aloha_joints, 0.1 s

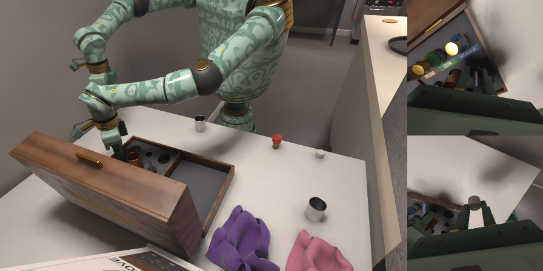R joints 98 -7 -111 44 -100 92 -137, 568 17 157, 1 -1 -100, -36 -93 1, 27. L joints 76 22 -77 53 104 -100 56, 598 212 70, 0 -1 -100, -9 -100 1, 25. Torso joints 382. Base. Camera 577 824 584, -32 -70 -64, -89 46 -5
[1.321, 0.387, -1.345, 0.933, 1.810, -1.753, 0.981, 0.22, 1.716, -0.124, -1.944, 0.775, -1.750, 1.613, -2.398, 0.24, 0.382, 0.000, 0.000, 0.000]

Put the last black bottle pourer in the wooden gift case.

[1.312, 0.380, -1.345, 0.921, 1.799, -1.740, 0.970, 0.20, 1.717, -0.125, -1.944, 0.775, -1.750, 1.613, -2.399, 0.20, 0.382, 0.000, 0.000, 0.000]
